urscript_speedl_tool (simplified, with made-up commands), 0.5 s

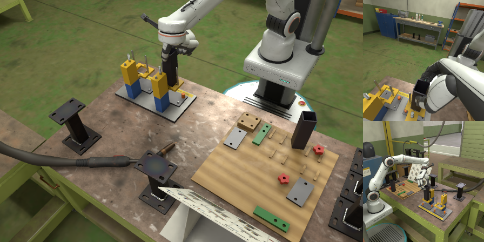R -82 712 986, -35 90 25, 58 0 82, 44, tips 22 35 176, 34 99 178, 9 100 178, -15 61 79, -31 59 72. Base. Camera 981, -4 76 65, 100 5 0

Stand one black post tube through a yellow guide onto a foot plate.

speedl(in_tool([-0.001, -0.007, 0.008, 0.00, 0.00, 0.00]), a=5)
rq_move(201)
set_thumb([-0.001, -0.002, 0.002])
set_index([0.000, 0.000, 0.000])
set_middle([0.000, 0.000, 0.000])
set_ring([0.000, 0.000, 0.000])
set_little([0.000, 0.000, 0.000])
set_base([0.000, 0.000, 0.000])
